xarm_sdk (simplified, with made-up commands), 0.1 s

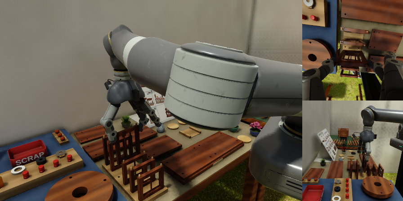R 530 180 181, 0 0 -100, -18 -98 0, 86, tips 0 -58 176, 30 102 174, 0 51 178, -30 108 170. Base. Camera 61 625 524, 60 -72 -35, -78 -63 -3
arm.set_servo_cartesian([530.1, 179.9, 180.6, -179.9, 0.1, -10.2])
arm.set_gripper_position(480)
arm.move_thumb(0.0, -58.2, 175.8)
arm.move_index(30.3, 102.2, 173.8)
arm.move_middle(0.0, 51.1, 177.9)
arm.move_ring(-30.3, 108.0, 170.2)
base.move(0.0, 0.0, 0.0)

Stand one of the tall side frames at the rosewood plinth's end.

arm.set_servo_cartesian([518.8, 168.2, 231.6, -179.9, 0.0, -1.2])
arm.set_gripper_position(396)
arm.move_thumb(0.0, -43.2, 174.8)
arm.move_index(30.3, 108.4, 169.3)
arm.move_middle(0.0, 30.1, 174.9)
arm.move_ring(-30.3, 104.2, 171.8)
